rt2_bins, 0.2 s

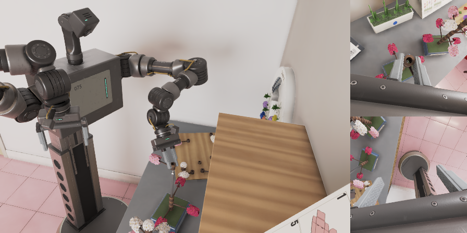R 363 -283 539, 0 0 -100, -60 -80 0, 110. L 546 44 323, 61 -28 -74, -42 -91 0, 21. Base. Camera 1014 -626 1086, -48 69 -54, 80 60 5

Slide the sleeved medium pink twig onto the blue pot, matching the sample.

0 128 128 128 128 128 128 0 130 127 119 128 128 128 213 128 128 128
